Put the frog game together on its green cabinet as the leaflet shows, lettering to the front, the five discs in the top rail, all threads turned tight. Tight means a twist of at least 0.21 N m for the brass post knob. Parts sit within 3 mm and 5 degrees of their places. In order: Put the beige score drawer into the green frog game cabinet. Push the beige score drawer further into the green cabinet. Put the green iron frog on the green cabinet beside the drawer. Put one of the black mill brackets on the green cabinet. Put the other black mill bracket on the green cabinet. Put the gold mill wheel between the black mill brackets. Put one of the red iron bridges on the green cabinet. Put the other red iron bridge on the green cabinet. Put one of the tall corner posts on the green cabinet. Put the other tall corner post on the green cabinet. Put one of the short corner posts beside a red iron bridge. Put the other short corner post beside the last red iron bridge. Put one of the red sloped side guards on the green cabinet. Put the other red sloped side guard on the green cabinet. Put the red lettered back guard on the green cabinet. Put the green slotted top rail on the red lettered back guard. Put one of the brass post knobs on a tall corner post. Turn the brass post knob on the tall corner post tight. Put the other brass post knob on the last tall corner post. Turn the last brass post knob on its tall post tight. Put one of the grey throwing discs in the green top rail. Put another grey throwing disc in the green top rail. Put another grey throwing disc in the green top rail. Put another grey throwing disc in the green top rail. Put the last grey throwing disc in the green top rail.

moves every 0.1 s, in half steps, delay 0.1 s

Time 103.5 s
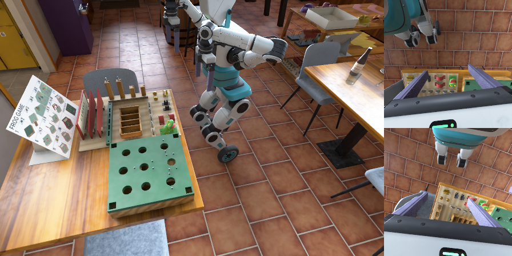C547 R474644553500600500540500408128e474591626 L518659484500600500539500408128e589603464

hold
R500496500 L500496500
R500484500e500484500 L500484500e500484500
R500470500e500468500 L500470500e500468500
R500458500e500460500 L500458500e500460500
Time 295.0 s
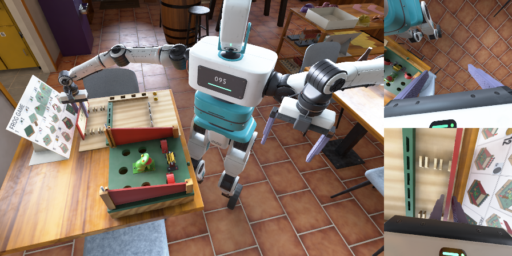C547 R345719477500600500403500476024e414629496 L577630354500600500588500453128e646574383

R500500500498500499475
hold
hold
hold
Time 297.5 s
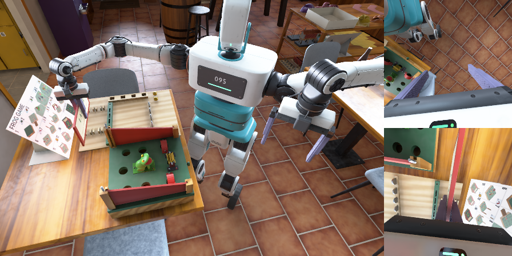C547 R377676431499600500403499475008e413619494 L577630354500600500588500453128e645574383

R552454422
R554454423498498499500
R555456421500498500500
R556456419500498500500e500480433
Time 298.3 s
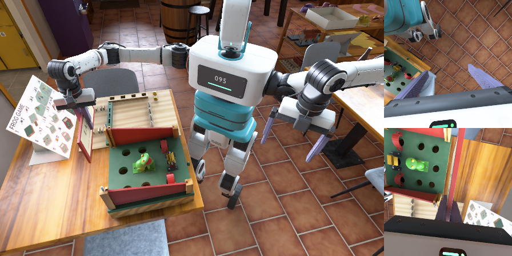C547 R402657395500600500404500474008e413612464 L577630354500600500588500453128e646573383

R559490430e517484438
R550504446498504499500e513492457
R535514463
R518516481
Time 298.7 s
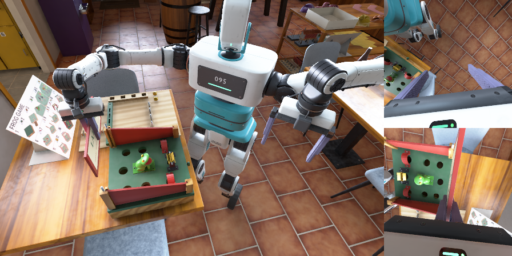C547 R413656381500600500403500476008e416610453 L577630354500600500588500453128e646574383

R504514493
R500510500
R499506502
hold
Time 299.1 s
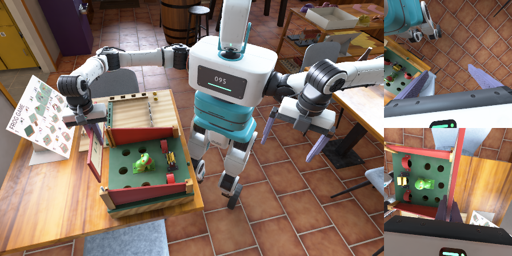C547 R415659380500600500403500476008e416611452 L577630354500600500588500453128e646574383

hold
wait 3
R500506500
R499516502499500502500
R500524504
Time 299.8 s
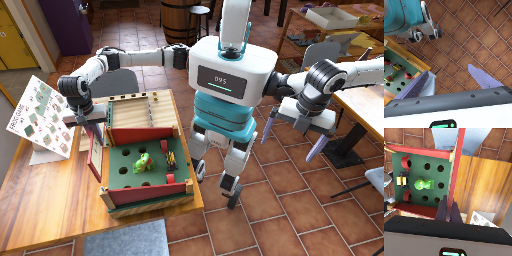C547 R415661380500600500403500476008e415612453 L577630354500600500588500453128e646574383

R501528503
R500530500
R500528500
R500522500
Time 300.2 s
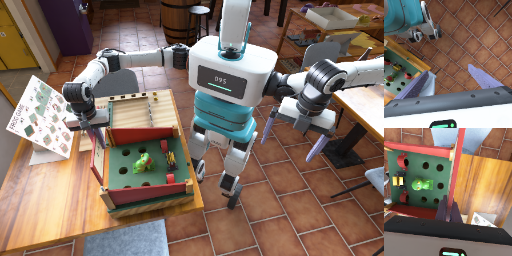C547 R414667380500600500403500476008e415615454 L577630354500600500588500453128e646574383

R500518500
R500528500
R500542500
R500552500
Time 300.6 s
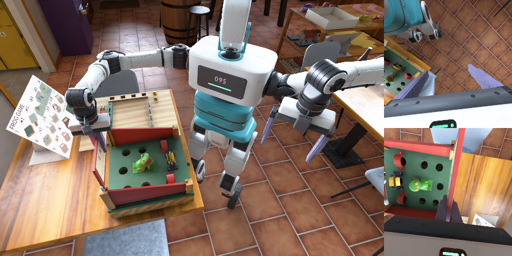C547 R414673380500600500403499476008e415618455 L577630354500600500588500453128e646574383

R500558500
R502560501
R500560500
R500558500
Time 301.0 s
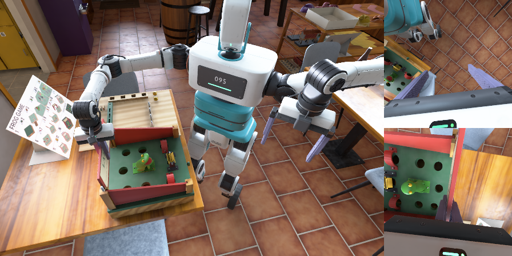C547 R415687380500600500403500476008e414623456 L577630354500600500588500453128e646574383

R500556500
R500546500
R500536500
R500526500
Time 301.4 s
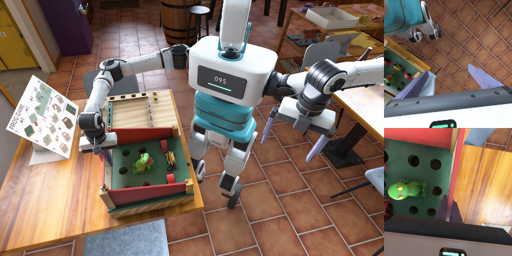C547 R414698380500600500403500476008e415627455 L577630354500600500588500453128e646574383

R500518500
hold
hold
hold
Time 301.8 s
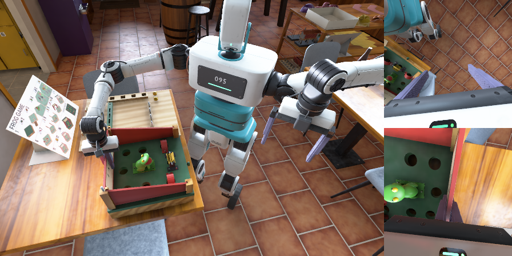C547 R414701380499600500403499476008e415628455 L577630354500600500588500453128e646574383

R500504500500500500514
hold
hold
hold
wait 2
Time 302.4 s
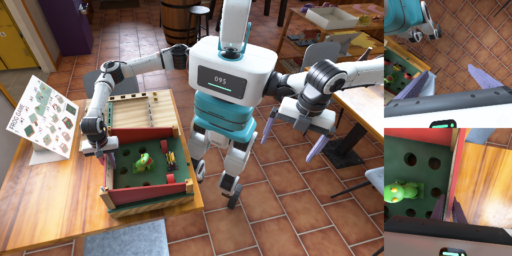C547 R414702380499600500403499476022e415628455 L577630354500600500588500453128e646574383

hold
hold
R500486500
R500468500
R500444500
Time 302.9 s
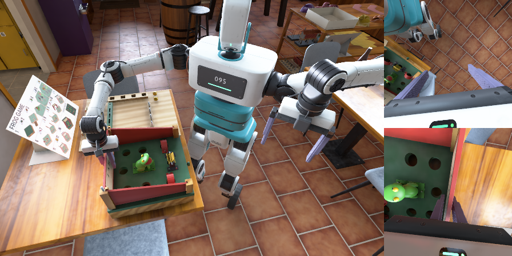C547 R414698380499600499403499476022e415627456 L577630354500600500588500453128e646574383

R500426500
R500416500
R497418505500500500503
R481430521
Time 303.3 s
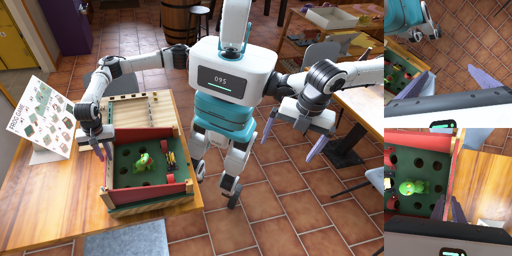C547 R414681381499600499403499476022e414621456 L577630354500600500588500453128e646574383

R459442539503500499506
R443460555
R432478569500500500504
R433494579e489494570
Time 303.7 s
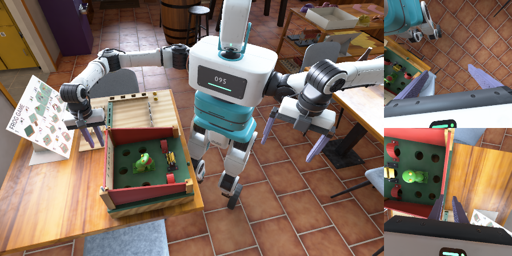C547 R403671392500600500403500476032e412618466 L577630354500600500588500453128e646574383

R439506585500500500504e493498577
R448520590e498502580
R459530592502500501504e501508582
R467538592
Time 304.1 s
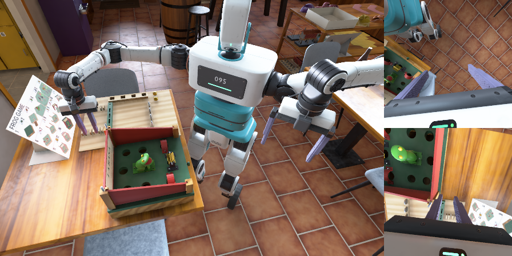C547 R391675412499600500403499476040e412618484 L577630354500600500588500453128e646574383

R474542593500500500504
R480546595501502498500
R484550592
R484552592
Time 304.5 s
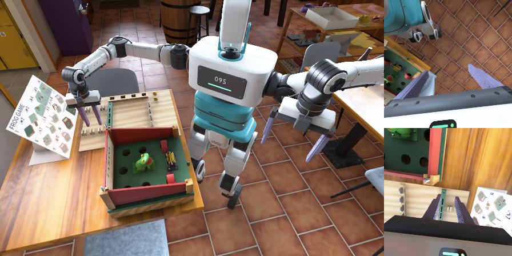C547 R386686433500600500403500477044e415620502 L577630354500600500588500453128e646574383

R484552592500500500504
R485552590
R487552590
R489554591
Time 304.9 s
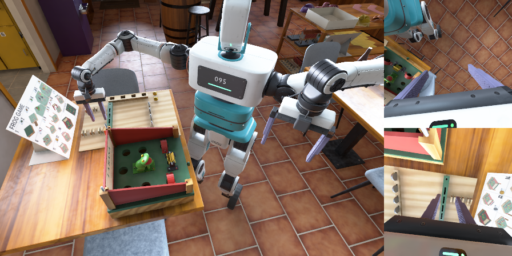C547 R383697454500600500403500477048e422619517 L577630354500600500588500453128e646574383

R488556588
R490562582
R490568573
R493566552
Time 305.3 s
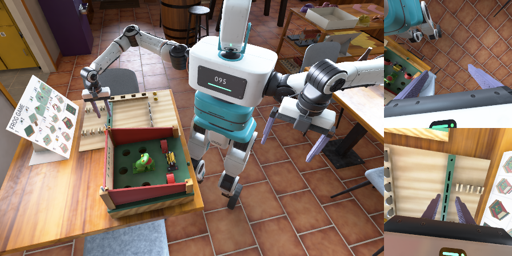C547 R381711472500600500403500477048e427616524 L577630354500600500588500453128e646574383

R496560528
R498544511
R501528503
R500512500
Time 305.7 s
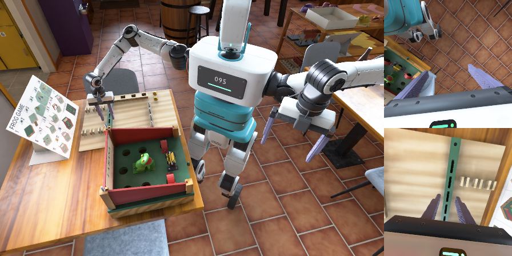C547 R380722476500600500403500477048e426617523 L577630354500600500588500453128e646574383

R500504500
R500500500500498500500
hold
hold
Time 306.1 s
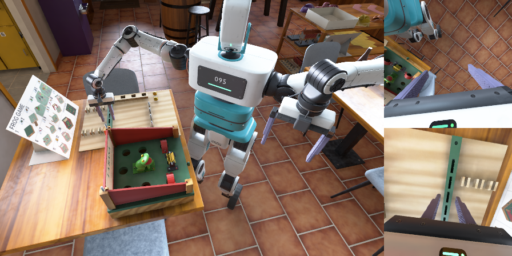C547 R380722476500600500403500476048e426617522 L577630354500600500588500453128e646574383

R500508500
R502518501
R502524501
R500524500
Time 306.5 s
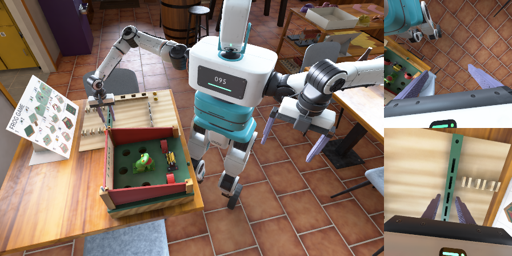C547 R380726476500600500403500476048e425617521 L577630354500600500588500453128e645574383

R500520500
R499516502
hold
hold
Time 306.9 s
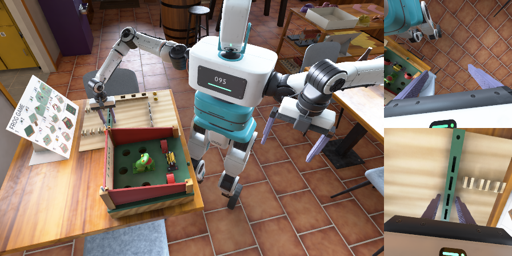C547 R380729476500600500403500476048e424618520 L577630354500600500588500453128e646574383

hold
R501500498500500500460
R501500498500500500460
R500500500500500500460
R500500500500500500465
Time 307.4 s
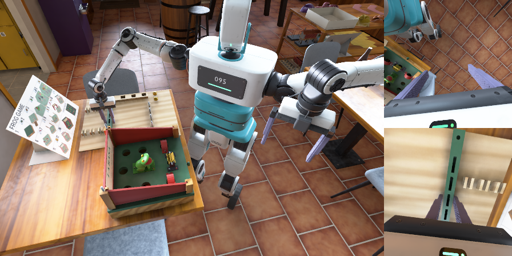C547 R380729476500600500403500476027e424618520 L577630354500600500588500453128e646574383

hold
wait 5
R500486500
R499468497e509500517
R501444482e511500518
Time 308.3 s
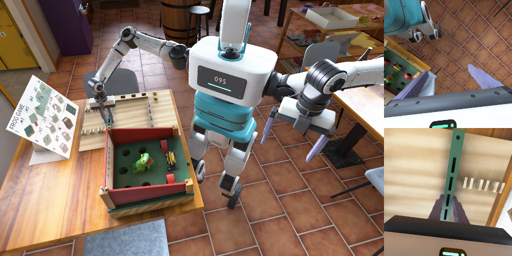C547 R380726476500600500403500476027e425618521 L577630354500600500588500453128e645574383

R505428464e507500511
R506424441500502500500
R508428426
R510434418
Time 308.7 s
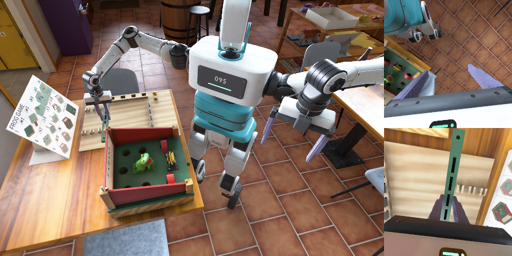C547 R382709464500600500403500477027e425618521 L577630354500600500588500453128e646573383

R514438416500502500500
R517440415500500500500
R517440415
R518440413500498500500
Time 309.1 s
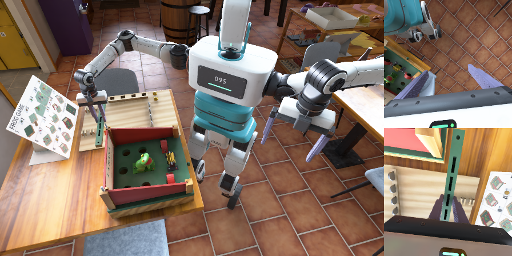C547 R385696445500600500403500477027e419620511 L577630354500600500588500453128e646573383

R520442414500496500500
R522442414500496500500
R522442414500496500500
R522444414500494500500
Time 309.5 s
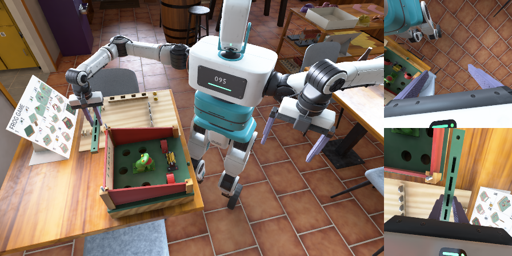C547 R390682425500600500403500474027e414620496 L577630354500600500588500453128e646573383

R525446413
R530448413498496499500e493480420
R532450412498496499500
R538454414
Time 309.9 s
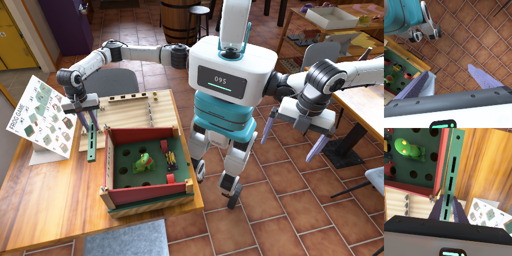C547 R396671406500600500404500471027e411616478 L577630354500600500588500453128e646573383

R546460413499498502500
R555472416499500502500
R561484422
R558498436500502500500
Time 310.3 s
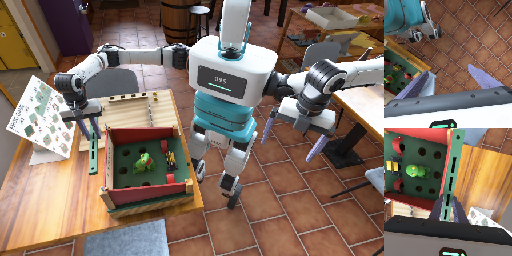C547 R408664387500600500404500471027e413614460 L577630354500600500588500453128e646573383

R547506451
R529514470498502499500
R511516488
R502514497498502499500
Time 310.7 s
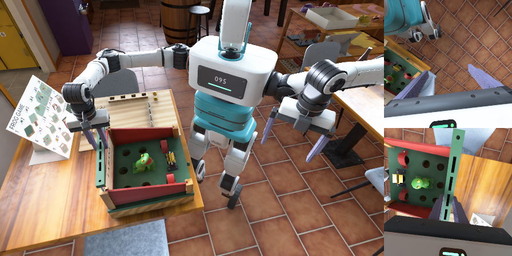C547 R415667380500600500404500472027e415614454 L577630354500600500588500453128e646573383

R500510500500502500500
R500508500500502500500
R500506500500502500500
hold
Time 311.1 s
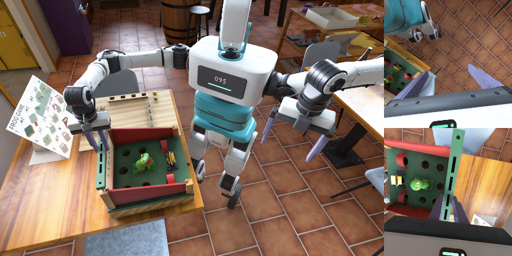C547 R415669380500600500403500474027e415615454 L577630354500600500588500453128e646573383

hold
R500500500
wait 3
R501502503500502500500
R501504503500504500500
R499504502
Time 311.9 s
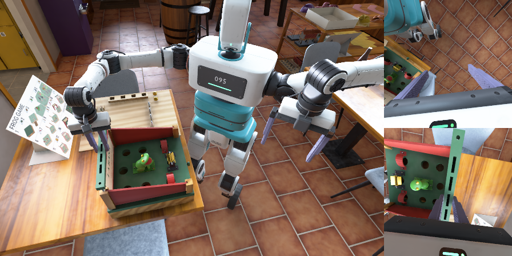C547 R415669380500600500403500475027e415616454 L577630354500600500588500453128e646573383

R500504500500502500500
R500506500
R502506501
R500508500
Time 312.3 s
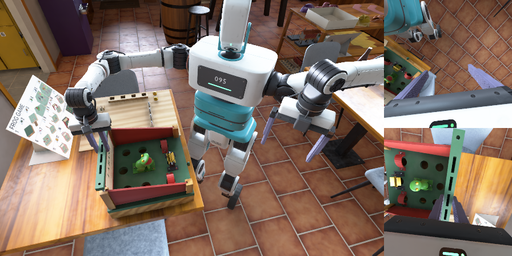C547 R415671380500600500403500476027e415616454 L577630354500600500588500453128e646573383

R500510500
R500514500
R500520500
R500522500
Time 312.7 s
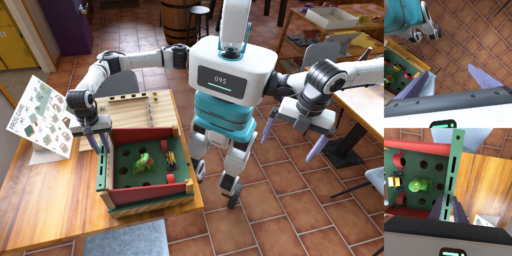C547 R415673380500600500403500476027e415617455 L577630354500600500588500453128e646573383

R500522500
R500520500
R500516500
R500508500
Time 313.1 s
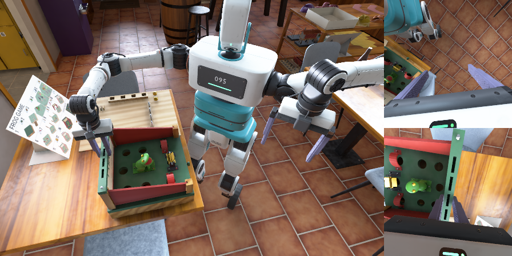C547 R415678380500600500403500476027e414619455 L577630354500600500588500453128e646573383

hold
hold
R500504500501500498515
hold
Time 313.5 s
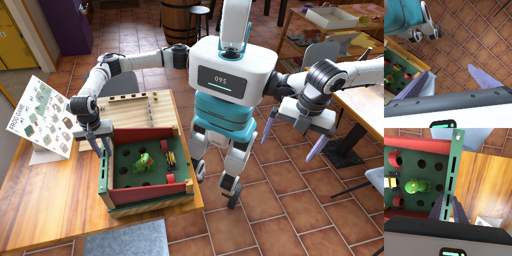C547 R415678380500600500403500476027e415619455 L577630354500600500588500453128e646573383

R502504501500500500500
hold
hold
R500500500
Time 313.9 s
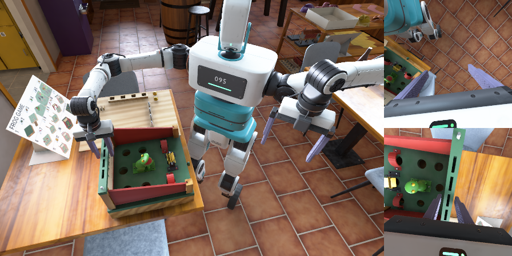C547 R415679380500600500403500476042e414619455 L577630354500600500588500453128e646573383

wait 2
R500488500
R500472500
R500456500
R500450500
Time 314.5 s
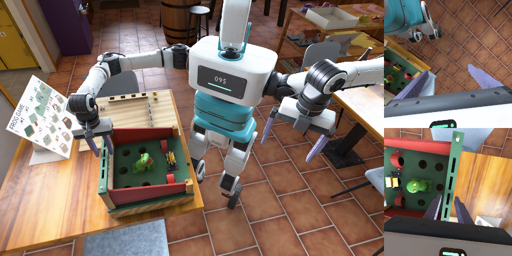C547 R415673380500600500403500476042e415617455 L577630354500600500588500453128e646573383

R500458500
R500474500
R500488500
hold
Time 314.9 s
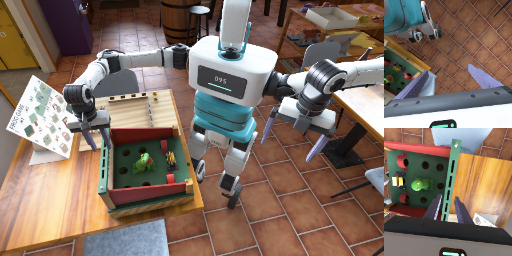C547 R415667380500600500403500476042e415615454 L577630354500600500588500453128e646573383

hold
hold
B500500505
B500500515
R500500500 B500500526
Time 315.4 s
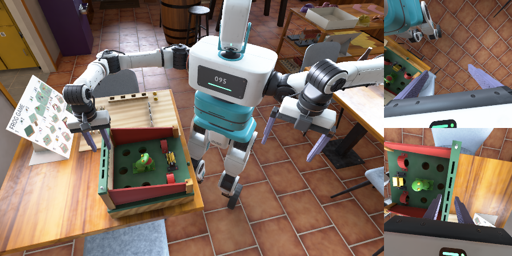C547 R416667378500600500403500474042e415615451 L579630354500600500589500454128e647573385

R501500498 B500500535
L502500501 B500500544
R501500498 L502500501 B500500553
B500500560
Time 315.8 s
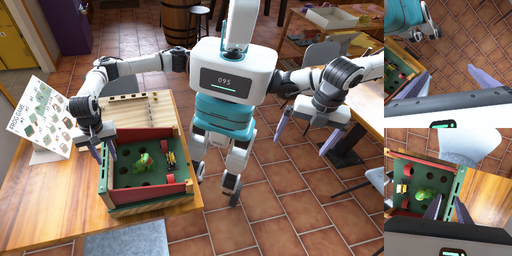C547 R428667361501600500408501462042e418615433 L593630360500600500594500467128e656574399

B500500566
B500500571
R503500499 L502500501 B500500575
B500500577
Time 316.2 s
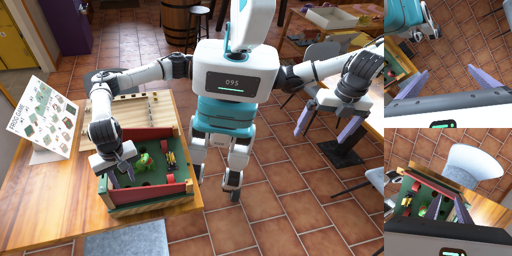C547 R453667337500600500418501443042e427615405 L614630372500600500599500488128e667574424

B500500577
B500500576
B500500574
B500500571
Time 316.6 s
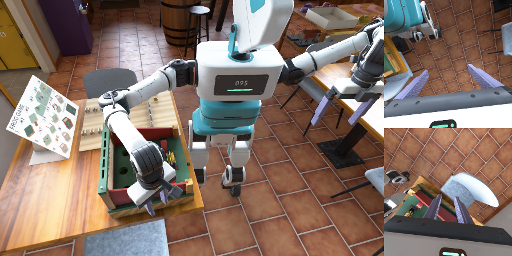C547 R485667318500600500434501425042e443615378 L633630390500600500599500512128e672574454

B500500566
R498498499 B500500559
B500500552
R497500501 L498500499 B500500543
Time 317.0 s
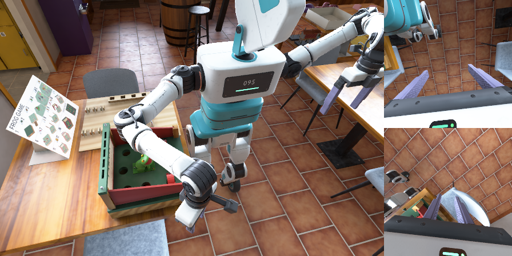C547 R513667309500600500449500414042e460615360 L645630407500600500595500530128e671574477

B500500534
B500500525
L499500497 B500500515
R497500501 B501500505
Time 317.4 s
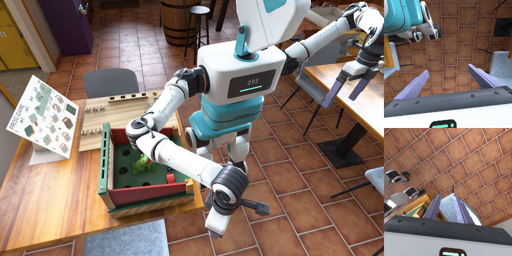C547 R525667306500600500457500410042e468615353 L649630415500600500592500538128e669574487

B509500500
B523500499
B537500500
B547500501
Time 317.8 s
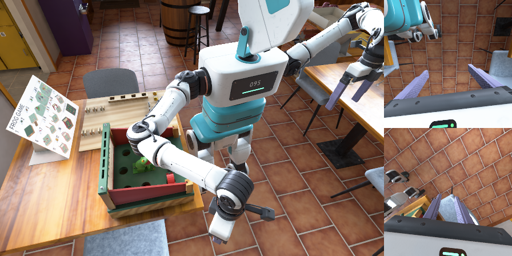C547 R528666298500600500457500410042e471615345 L652630407500600499592500538128e673574478

B554500501
B558500500
B559500500
B555500501
